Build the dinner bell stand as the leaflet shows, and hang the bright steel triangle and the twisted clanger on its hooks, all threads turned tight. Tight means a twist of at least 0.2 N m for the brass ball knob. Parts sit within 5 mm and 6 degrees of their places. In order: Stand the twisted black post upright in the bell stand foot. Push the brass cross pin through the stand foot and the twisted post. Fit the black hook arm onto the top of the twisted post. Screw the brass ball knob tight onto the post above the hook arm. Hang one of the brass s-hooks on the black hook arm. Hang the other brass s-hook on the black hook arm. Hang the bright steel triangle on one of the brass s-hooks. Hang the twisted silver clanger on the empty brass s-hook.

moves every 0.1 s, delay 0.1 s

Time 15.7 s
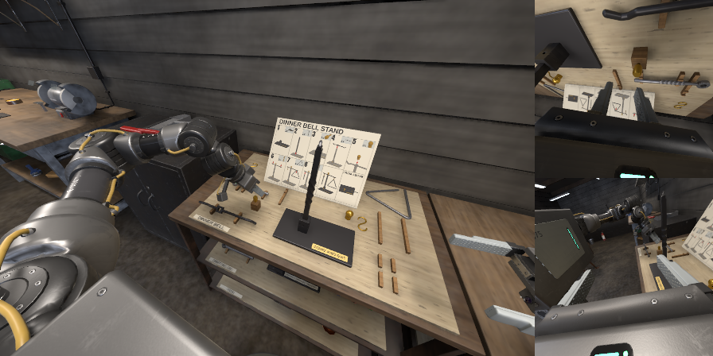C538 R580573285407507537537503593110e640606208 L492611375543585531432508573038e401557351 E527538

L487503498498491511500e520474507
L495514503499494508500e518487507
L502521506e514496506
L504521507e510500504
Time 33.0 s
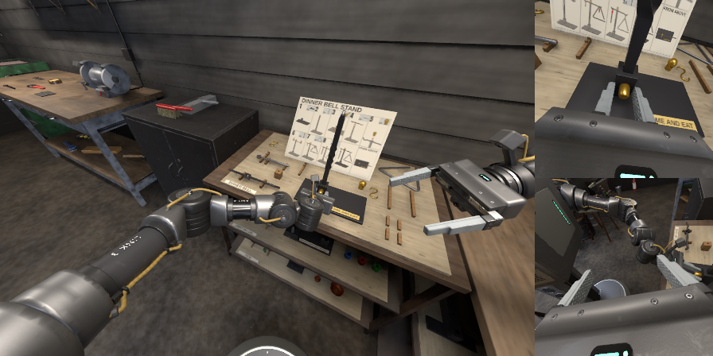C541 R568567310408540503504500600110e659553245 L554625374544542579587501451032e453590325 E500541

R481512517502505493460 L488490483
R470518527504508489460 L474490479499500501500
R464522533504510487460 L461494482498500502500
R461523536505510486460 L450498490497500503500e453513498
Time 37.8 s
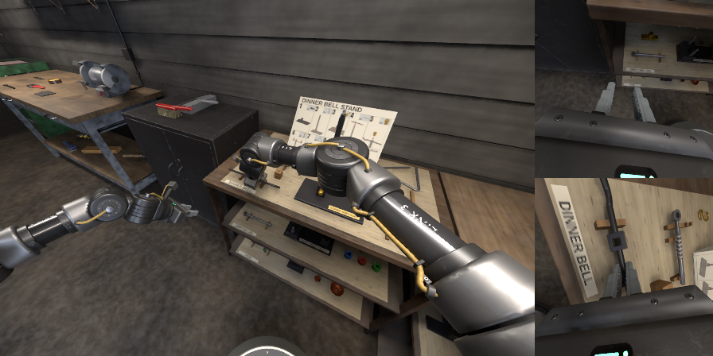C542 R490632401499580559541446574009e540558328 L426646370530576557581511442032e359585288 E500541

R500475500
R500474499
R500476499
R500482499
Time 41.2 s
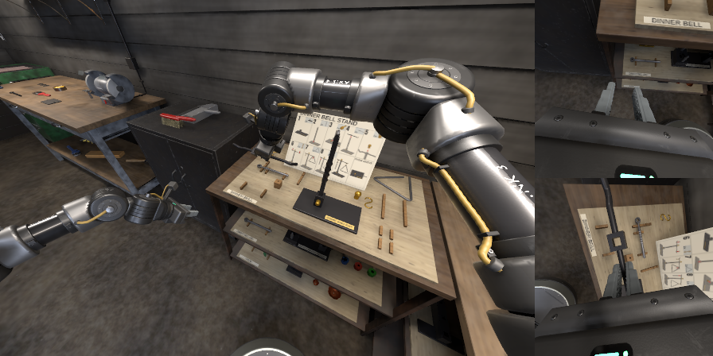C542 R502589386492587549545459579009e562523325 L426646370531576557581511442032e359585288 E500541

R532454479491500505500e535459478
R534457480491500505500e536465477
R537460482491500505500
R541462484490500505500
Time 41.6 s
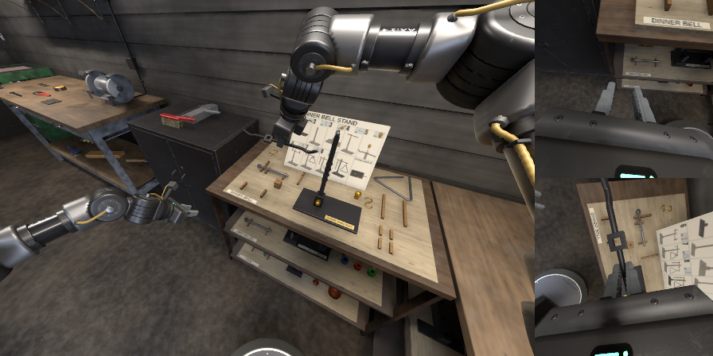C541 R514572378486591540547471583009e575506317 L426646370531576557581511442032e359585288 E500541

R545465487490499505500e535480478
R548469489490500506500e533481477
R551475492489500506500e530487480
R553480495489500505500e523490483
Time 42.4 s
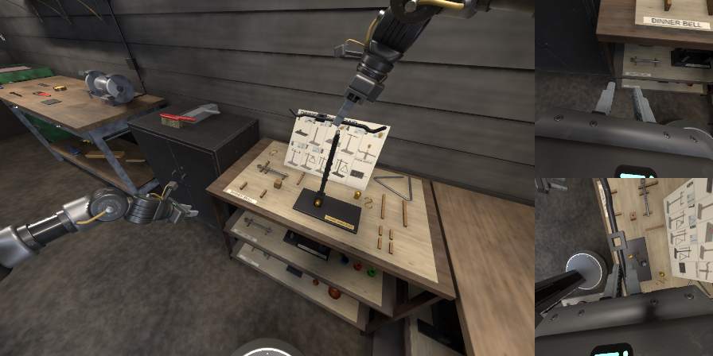C541 R552553371472595514549502587009e597496303 L426646370530576557581511442032e359585288 E500541

R532514505494500502500
R515519503
R503514500
R500505499
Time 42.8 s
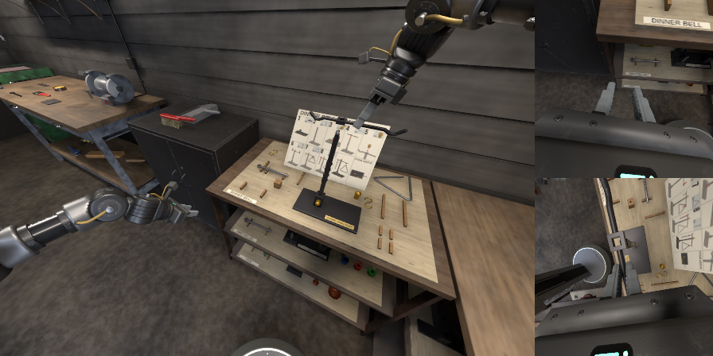C542 R566558373468595506549511587009e598499304 L426646370530576557581511442032e359585288 E500541

hold
hold
hold
R500504501
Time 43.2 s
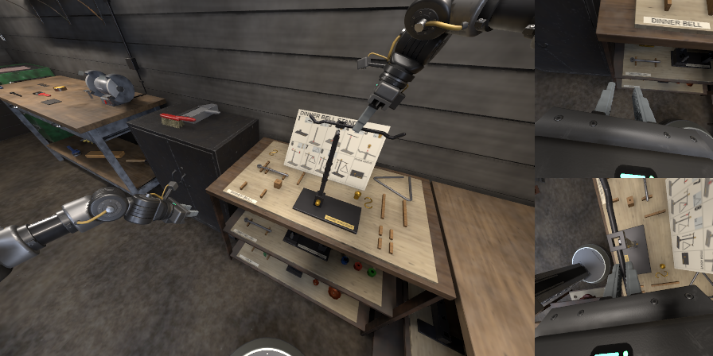C541 R566560373469595506549511587009e599500305 L426646370530576557581511442032e359585288 E500541

R499509501499500501500
R499512500
R500511500
R500509499
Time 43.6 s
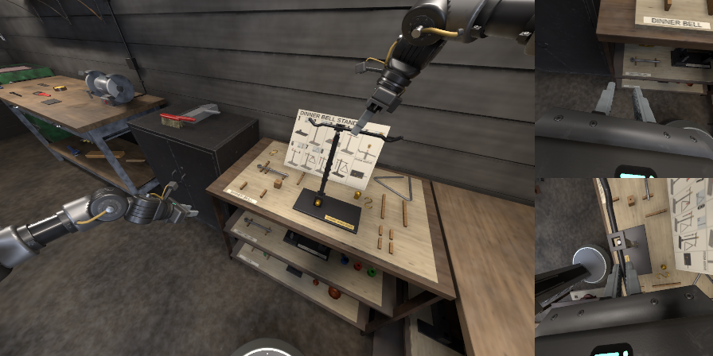C542 R565563373468595505549512587009e600501306 L426646370530576557581511442032e359585288 E500541

R500508499
R500507499
R500507500
R500507500
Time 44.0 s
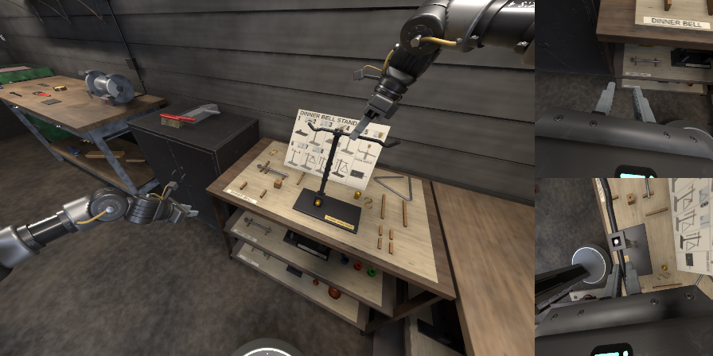C541 R565566373468595505549512587009e602504306 L426646370530576557581511442032e359585288 E500541

R500506500
R500504499
hold
hold
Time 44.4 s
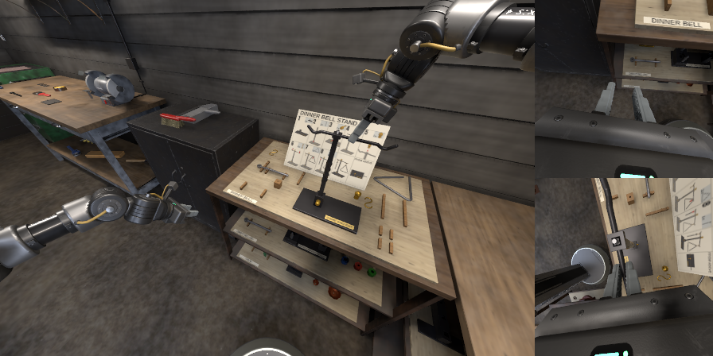C541 R565569373468594505548512587009e604505306 L426646370530576557581511442032e359585288 E500541

hold
R500502500499501499517
hold
hold
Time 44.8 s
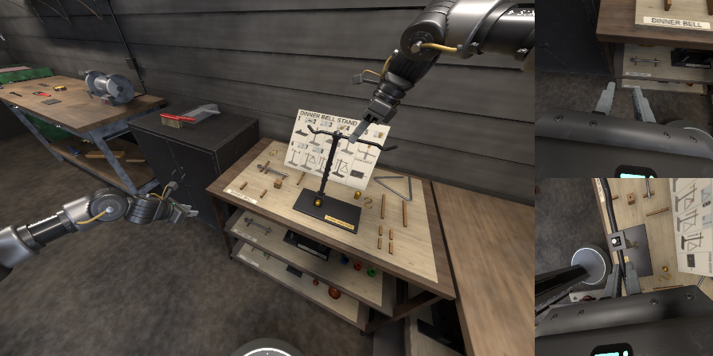C541 R565569373467594505549512587009e604505306 L426646370530576557581511442032e359585288 E500541

hold
hold
hold
R504489500 L498491494499500501500
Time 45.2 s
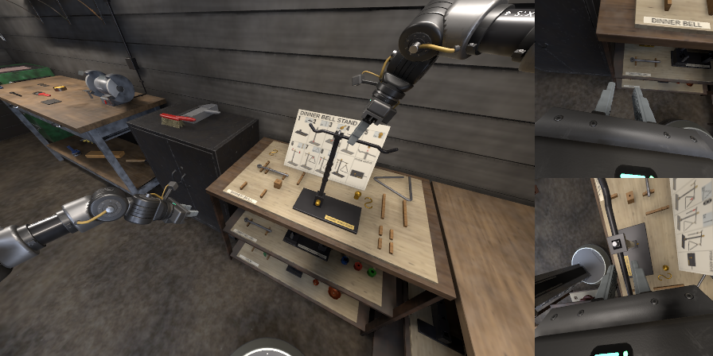C541 R565569373468595505549512586026e603505307 L426646370530576557581511442032e359585288 E500541

R507479499 L497482488499499501500
R508474498 L496473483498499502500
R507478498 L496471480497499503500
R505487499500499500500 L496473483
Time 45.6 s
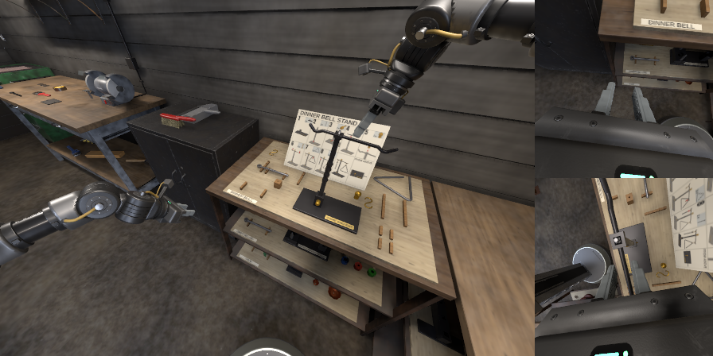C541 R568562373468595505549512586026e601502305 L425639366528578556581511443032e357581287 E500541

L497480488498499502500
L498490494
hold
L500499499
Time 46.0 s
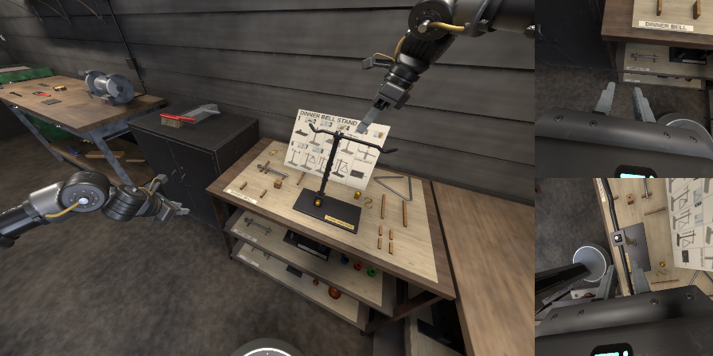C542 R569560373468595505548512587026e599500305 L423632361526580555582512444032e355576287 E500541

hold
hold
B503500498
B513500491
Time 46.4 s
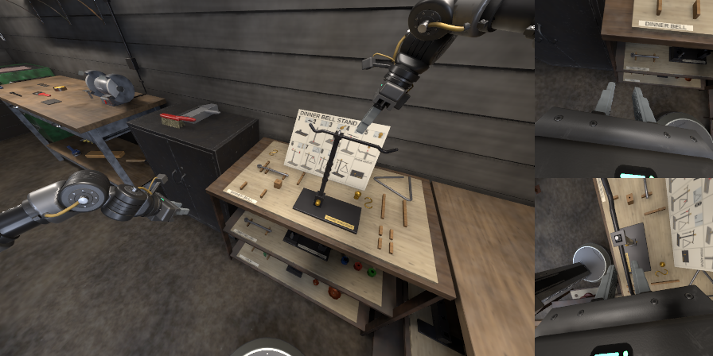C541 R569560373468595505548512587026e599500305 L423632361526580555582512444032e355576287 E500541

R500500501 L500501501 B527500481
B540499471
R503504506 L502503505 B550498463
L503501503 B558498459
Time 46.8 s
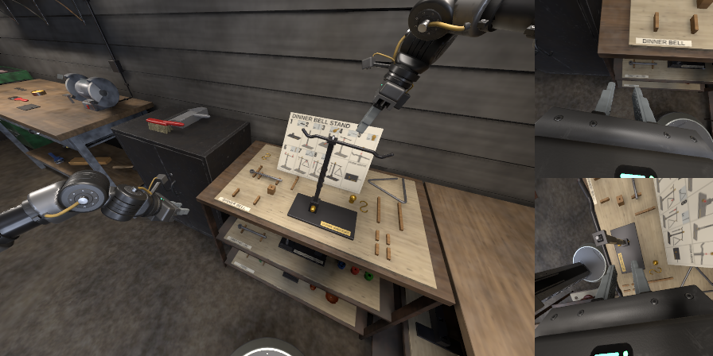C541 R569559373468595505549512587026e599500304 L424632361526579555582512444032e355576283 E500541

B561498459
B561497459
B557498460
B549498468
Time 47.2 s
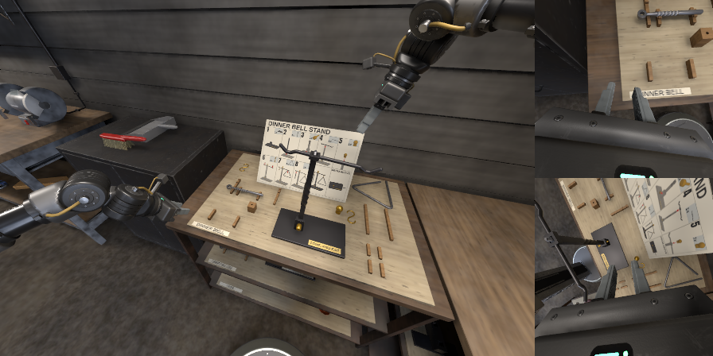C542 R569559372468595505549512587026e599500303 L424632361526580555582512444032e355576282 E500541

B537499475
B525499483
R498497495 L498498496
L498498496
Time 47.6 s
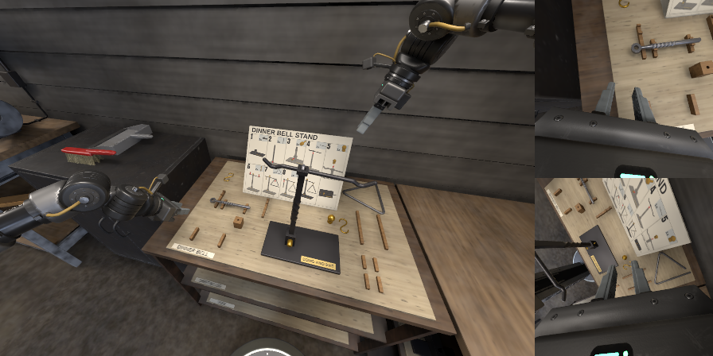C542 R569560372468595504548512587026e599500303 L424632361526580554582512444032e355576285 E500541

hold
hold
hold
hold
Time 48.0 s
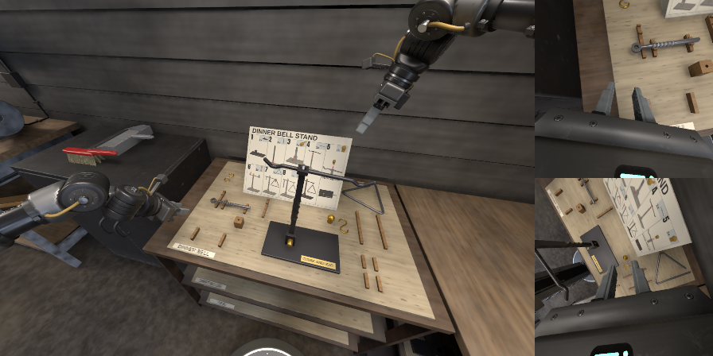C541 R569559373468595505548512587026e600500305 L423632361526580555582512444032e356576287 E500541

hold
hold
R499513496501497498520
R498529494502494496500
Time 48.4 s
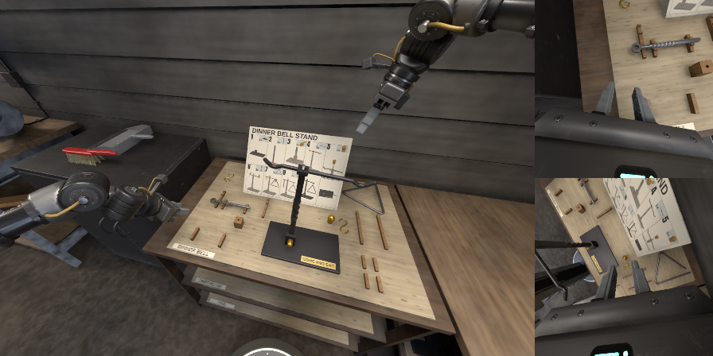C541 R569560373468595505548512587026e600500305 L423632361526580555582512444032e355576287 E500541

R498546491502490494500
R498553488502488493500
R497558486502486492500
R495559486502486492500
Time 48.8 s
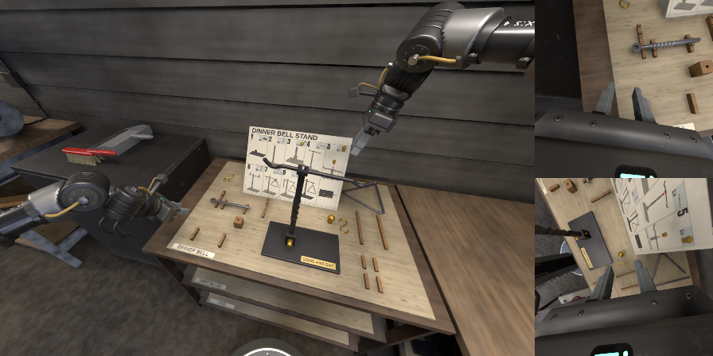C542 R567578368476597503537506593044e605505306 L423632361526580555582512444032e355576287 E500541

R496559486502486491500
R497560486502486491500
R497560486501486492500
R496560486501486492500e496531517
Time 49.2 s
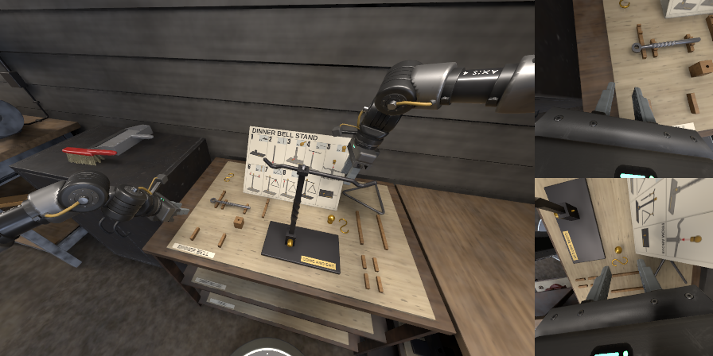C542 R566601363487599502518500598046e608514310 L423632361526580555582512444032e355576287 E500541

R496560486500486492500
R497558487500487492500
R498554490500490494500
R498548493500493496500e495536513
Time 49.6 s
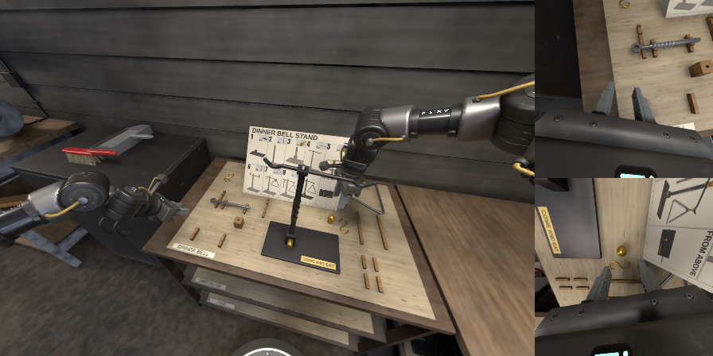C542 R564625358498600500500500600046e605526317 L423632361526580555582512444032e355576287 E500541

R499538497500496498500e499533509
R500529499
R501516500
R500506499
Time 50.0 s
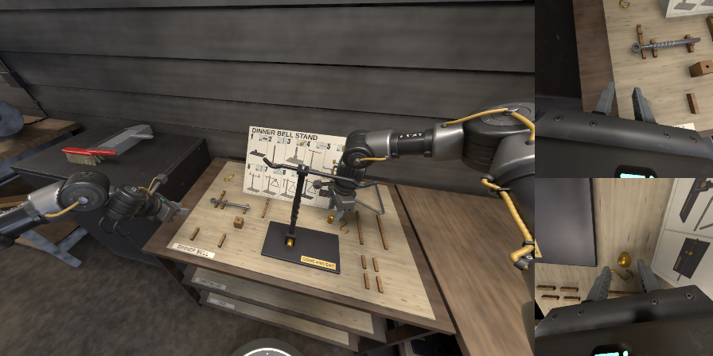C542 R564639357500600500495500600046e603538321 L423632361526580555582512444032e355576287 E500541

hold
hold
hold
R500508502
R500516502500500501500
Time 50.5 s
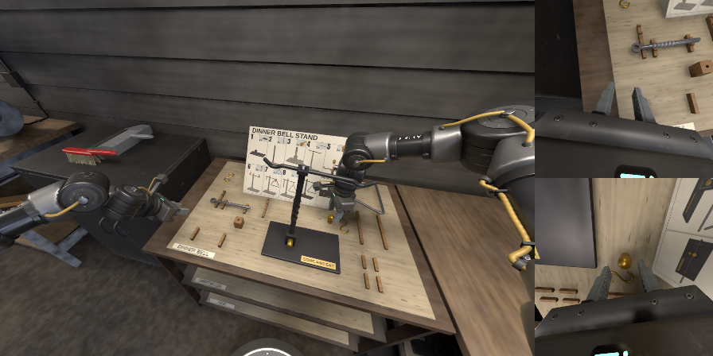C541 R564640357500600500495500600046e603539321 L423632361526580555582512444032e355576287 E500541

R500520501
R500517501
R500511500
hold
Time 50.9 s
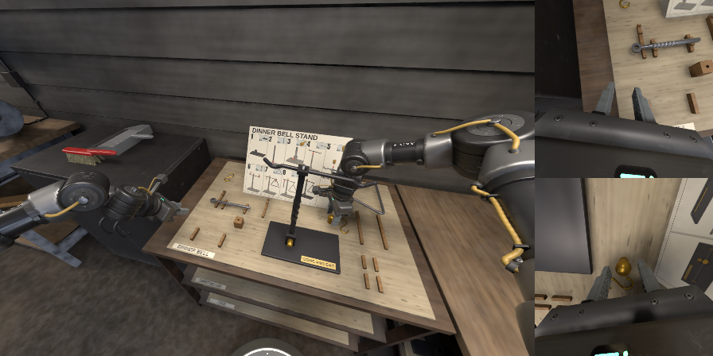C542 R564646357500600500495500600046e603544322 L423632361526580555582512444032e355576287 E500541

hold
hold
R500500500500501500460
R500500500500501500460
R500500500500500500460
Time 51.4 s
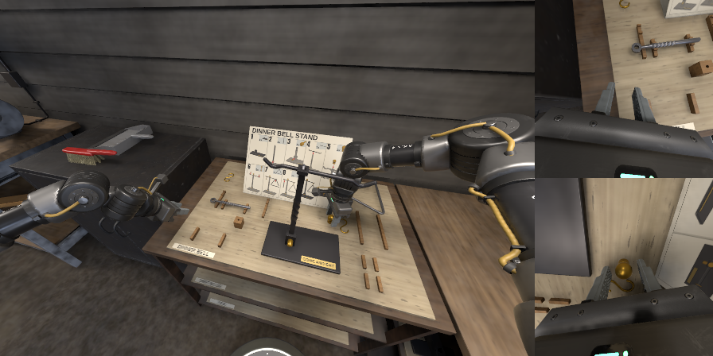C541 R564647357499600500495500600046e603545322 L423632361526580555582512444032e355576287 E500541

R500500500500500500462
hold
hold
hold
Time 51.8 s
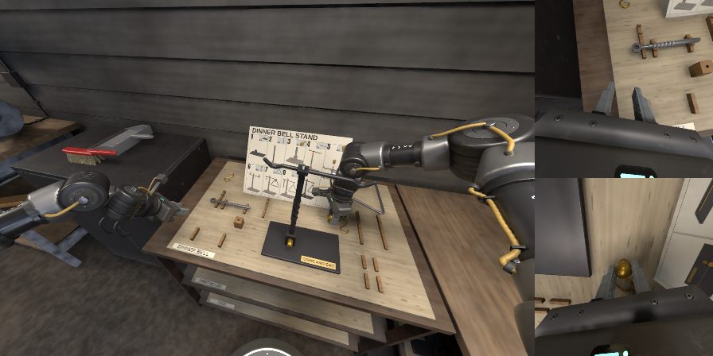C541 R564647358500600500496500600027e603545322 L423632361526580555582512444032e355576287 E500541

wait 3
R500488500
R500476500
R500465500500499500500
R499461499498498501500
R497453499496494503500
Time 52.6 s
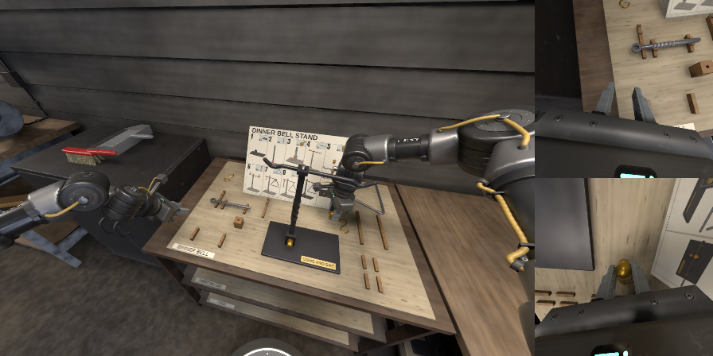C542 R564640357500600500496500600027e603540321 L423632361526580555582512444032e355576287 E500541

R495446498494491505500
R492442498494488506500
R488442498495487506500e492463491
R483442498497486506500
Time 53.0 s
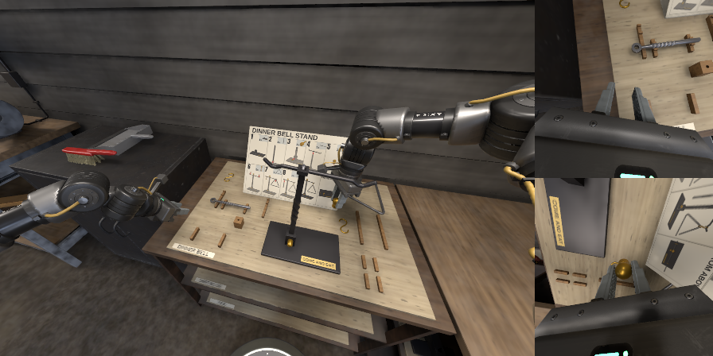C542 R562620357494600494485505599027e604528318 L423632361526580555582512444032e355576287 E500541

R480442498498485506500
R478444497499484505500
R477445496500484504500
R475447493502483503500
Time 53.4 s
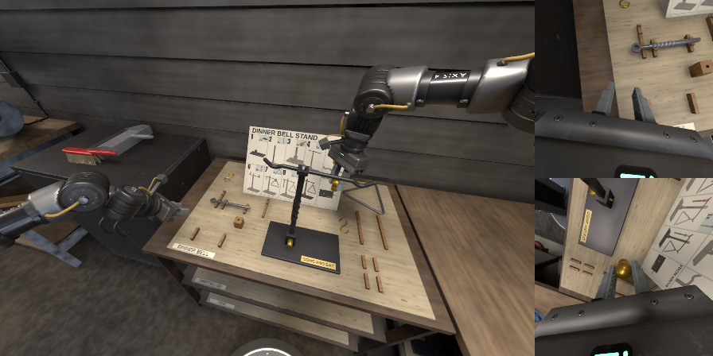C541 R555598356488599489465506593027e600514314 L423632361526580555582512444032e355576287 E500541

R474447491502483503500
R472449488503482502500e475461482
R471451486503482501500e472460479
R469455482504482499500
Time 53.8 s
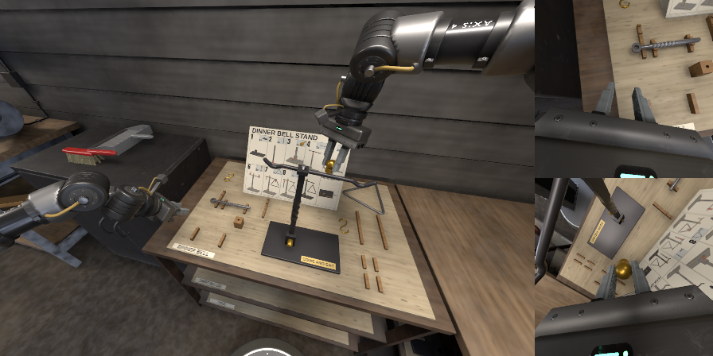C542 R545577353487599489444501583027e591500309 L423632361526580555582512444032e355576287 E500541

R468457479505481498500
R468461476506481497500
R470465474506481496500
R471472472505482495500
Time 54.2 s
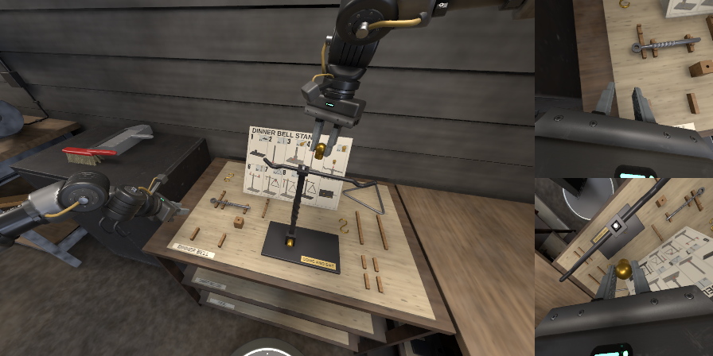C542 R532560346492599493424498566027e580487300 L423632361526580555582512444032e355576287 E500541

R474479474505484495500
R481495481503489496500
R491509490502494498500
R498511497
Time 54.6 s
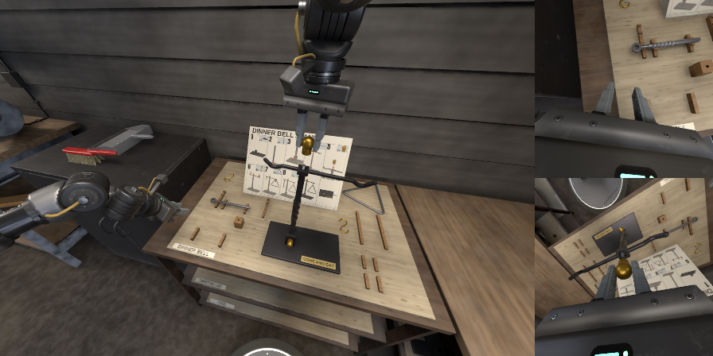C541 R522552336499600499412500548027e572479293 L424632361526580555582512444032e356576287 E500541

R501505501
hold
hold
hold
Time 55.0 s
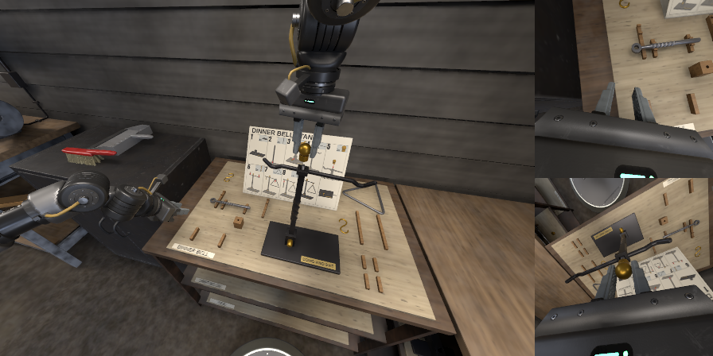C542 R521555335500600499411500546027e572480294 L423632361526580555582512444032e355576287 E500541

R500500500
hold
R501501500
R501500500
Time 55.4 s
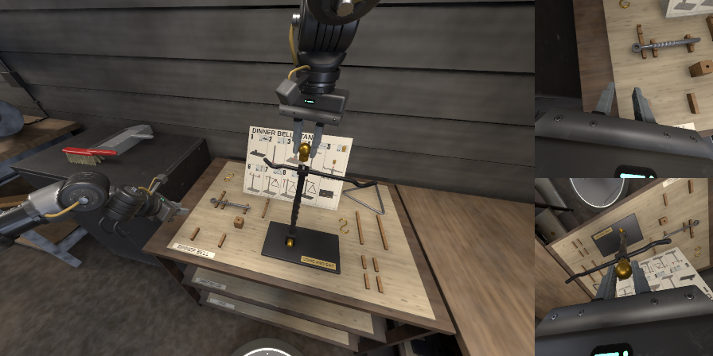C542 R521555335500600499411500546027e572480294 L423632361526580555582512444032e355576287 E500541

hold
hold
R502502500
R503505500
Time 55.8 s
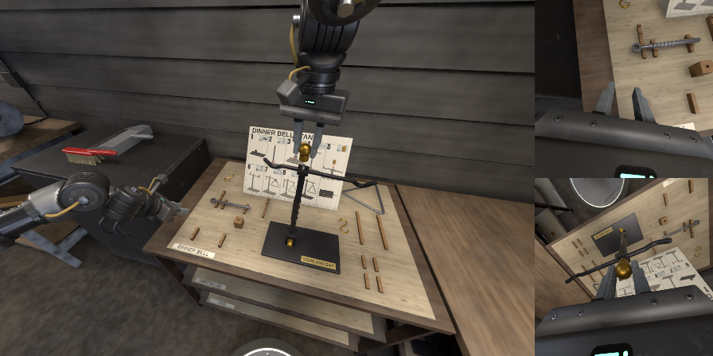C542 R521555336500600500411500546027e572480294 L423632361526580555582512444032e355576287 E500541

R502507500
R501507500
R500506500
R500506499
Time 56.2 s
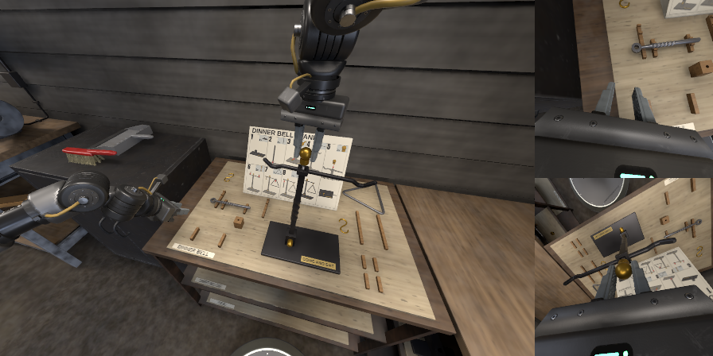C542 R522558336500600500411500546027e573482296 L423632361526580555582512444032e355576287 E500541

R500507499
R500506500
R500504500
hold
